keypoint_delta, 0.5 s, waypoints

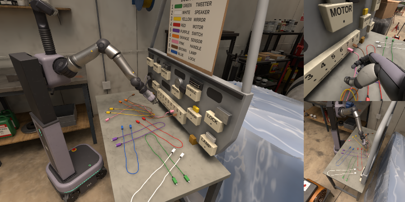R 45 520 960, 45 74 50, 52 24 -82, 16, tips 12 19 104, 13 59 105, 6 36 62, -8 34 55. Base. Camera 673, 1 48 88, 100 -3 0

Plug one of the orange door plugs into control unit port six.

R448523550411506517432500554t500500500i500499500m500500500r500500500 B500500500
